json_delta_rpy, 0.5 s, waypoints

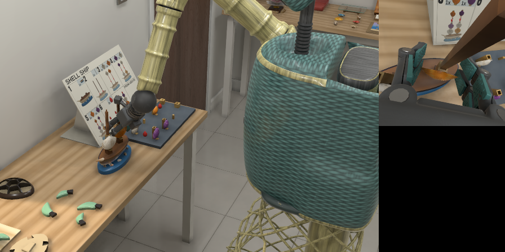R 691 24 124, 62 -24 -75, -37 -93 -1, 64. Base. Camera -231 1483 1134, 34 -79 -50, -91 -41 2

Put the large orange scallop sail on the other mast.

{"arm": {"position": {"x": 0.0, "y": -1.3, "z": -3.6}, "rotation": {"roll": 0.3, "pitch": 0.3, "yaw": 0.0}, "grip": 0.49}}
